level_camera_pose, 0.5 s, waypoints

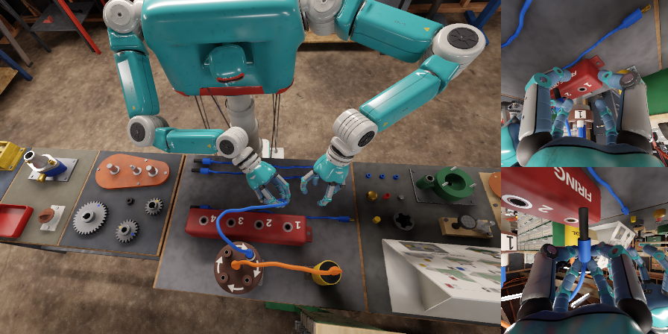R 36 637 217, 60 52 -61, 76 -60 23, 16, tips 0 -18 121, 18 0 122, 0 11 122, -10 0 122. L 136 636 244, -26 91 -31, 97 25 -5, 56, tips 0 35 123, 34 0 123, 0 -35 124, -35 0 123. Base. Camera 1628, -7 89 46, 100 8 0
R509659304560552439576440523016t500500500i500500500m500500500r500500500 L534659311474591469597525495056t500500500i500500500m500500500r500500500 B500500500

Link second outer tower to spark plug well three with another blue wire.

R509659304559552439576440523001t500506497i487500493m500485491r514500492 L542669315481597484598518489056
